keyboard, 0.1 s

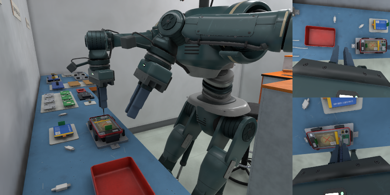R -154 203 631, 0 100 1, -55 -1 83, 9. L -37 155 424, -48 87 -12, -25 -1 97, 16. Base. Camera 290, -1 28 96, 100 2 0

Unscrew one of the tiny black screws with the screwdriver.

R> r1 e12 x9
